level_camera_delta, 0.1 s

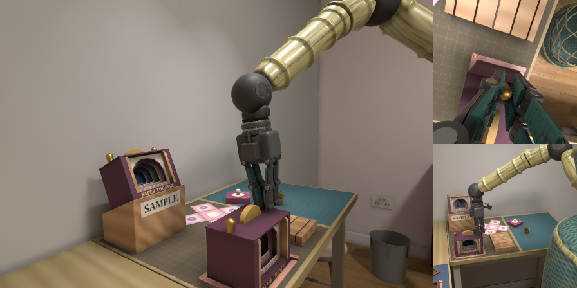R 105 185 573, 12 99 -3, 80 -12 -59, 13. Camera 317, 0 11 99, 100 3 0

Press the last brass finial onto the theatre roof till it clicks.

R499502500500500500487
